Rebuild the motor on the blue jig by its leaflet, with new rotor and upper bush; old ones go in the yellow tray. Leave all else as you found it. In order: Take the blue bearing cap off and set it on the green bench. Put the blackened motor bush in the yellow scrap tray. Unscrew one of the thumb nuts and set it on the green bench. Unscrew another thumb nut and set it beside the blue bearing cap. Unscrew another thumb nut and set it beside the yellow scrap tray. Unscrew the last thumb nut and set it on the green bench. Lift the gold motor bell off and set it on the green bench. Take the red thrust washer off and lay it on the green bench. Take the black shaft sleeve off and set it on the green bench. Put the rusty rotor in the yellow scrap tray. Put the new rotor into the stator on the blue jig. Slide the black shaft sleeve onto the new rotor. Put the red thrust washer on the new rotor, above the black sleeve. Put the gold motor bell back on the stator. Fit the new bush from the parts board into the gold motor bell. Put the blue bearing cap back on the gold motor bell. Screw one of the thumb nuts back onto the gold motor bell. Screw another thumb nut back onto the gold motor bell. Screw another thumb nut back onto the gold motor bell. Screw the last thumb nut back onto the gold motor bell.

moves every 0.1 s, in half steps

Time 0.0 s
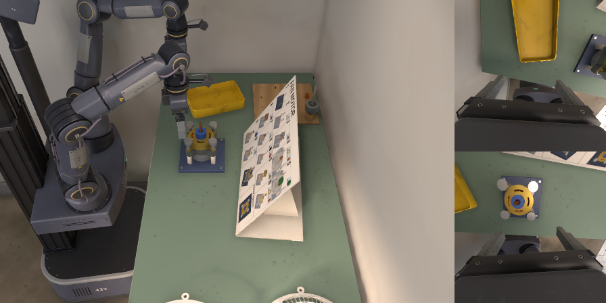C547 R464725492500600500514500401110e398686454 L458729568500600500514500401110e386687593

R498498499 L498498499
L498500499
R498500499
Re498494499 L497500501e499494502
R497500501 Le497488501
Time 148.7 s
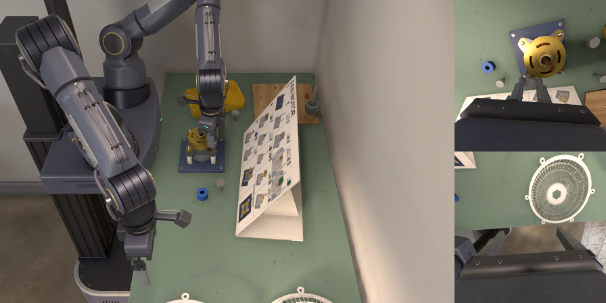C547 R456710371500600500500500400110e415614426 L487745492500600500518500598024e482644557

L498498502500380500500
L498496502500382500500
L498496502500382500500
L498496502500380500500
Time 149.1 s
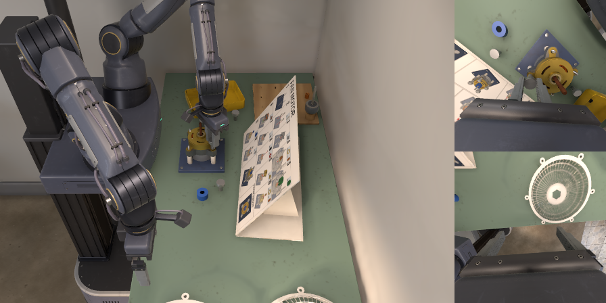C547 R456710371500600500500500400110e415614426 L487745492500600500435500576024e477637552

L498496502500382500500
L498496502500380500500
L498496502500378500500
L498496502500378500500
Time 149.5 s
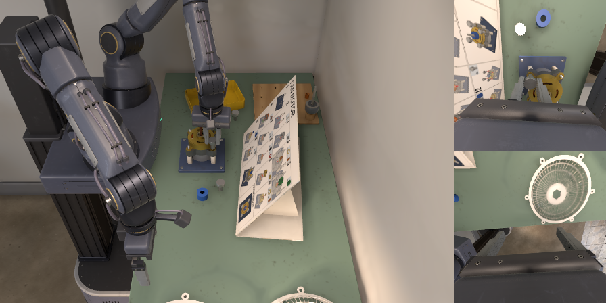C547 R456710371500600500500500400110e415614426 L487745492500600500400500497024e471632546

L498496502500380500500
L498496502500380500500
L498496502500378500500
L498494502500380500500e473486474
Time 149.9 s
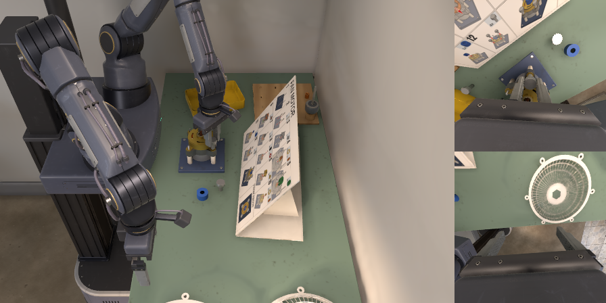C547 R456710371500600500500500400110e415614426 L487745492500600500440500420024e464627539

L498494502500382500500
L498494502500380500500
L498494502500380500500
L498494502500380500500
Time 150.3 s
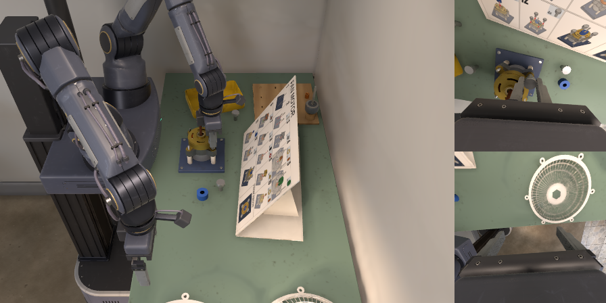C547 R456710371500600500500500400110e415614426 L487745492500600500525500403024e458625532

L498494502500380500500
L498494502500378500500
L498494502500380500500
L498494502500382500500
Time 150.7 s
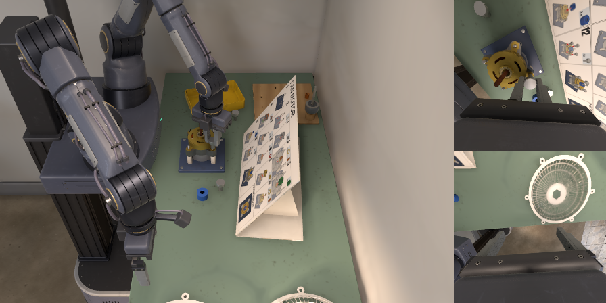C547 R456710371500600500500500400110e415614426 L487744492500600500592500460024e450624524

L498494502500382500500
L500498502500382500500
L497500504500382500500
L497498504500388500500
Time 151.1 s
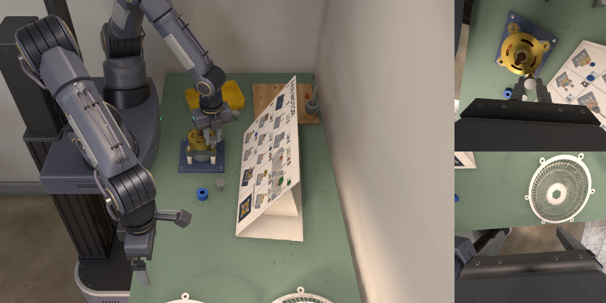C547 R456710371500600500500500400110e415614426 L487744492500600500589500546024e442625515

L498498502500418500500
L500500502500456498500
L500500502500482500500
hold
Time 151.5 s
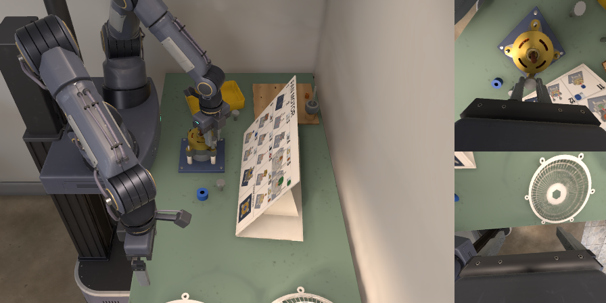C547 R456710371500600500500500400110e415614426 L487744492500600500571500571024e438626511

L497498504500500500500
hold
L498496502
L498480502500504500500
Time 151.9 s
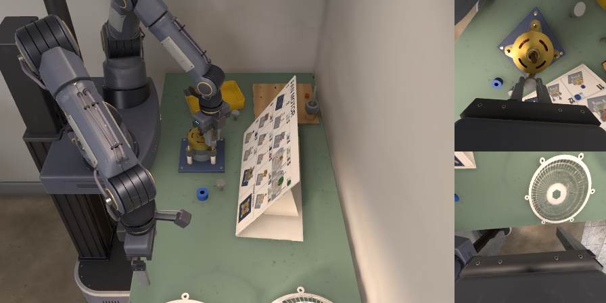C547 R456710371500600500500500400110e415614426 L487743492500600500571500571024e438626511

L498464500500510500500
L489454492500524500500
L478458479500540500500
L461490459500562500500
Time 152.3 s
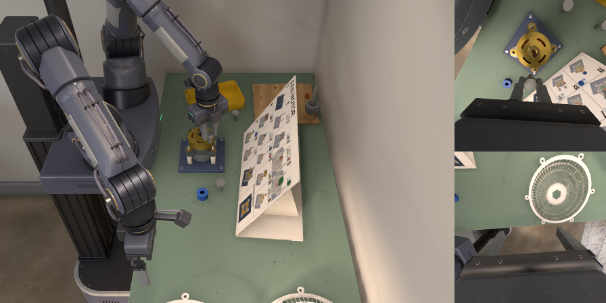C547 R456710371500600500500500400110e415614426 L484735488500600500585500552024e434622515

L449530440500580500500
L438558426500590500500e515524468
L431570420498592500500e517534459
L435576427498580500500e515542448
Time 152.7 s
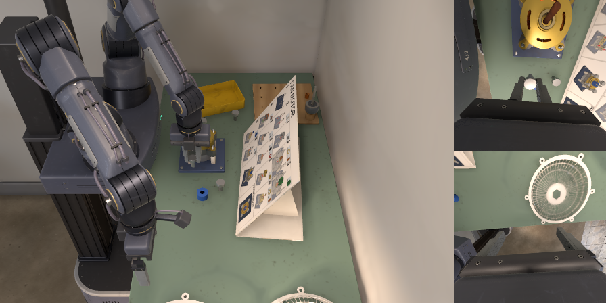C547 R456710371500600500500500400110e415614426 L470748472500600500599500488024e436627509

L447578440498564500500e515550446
L467572463498540500500e518546455
L483560484498522500500
L495538497498510500500
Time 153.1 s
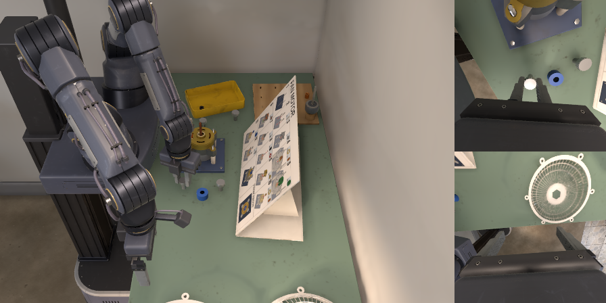C547 R456710371500600500500500400110e415614426 L464763465500600500592500462024e439637499

L498524502
L500510502
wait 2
L498500502500500500511
hold
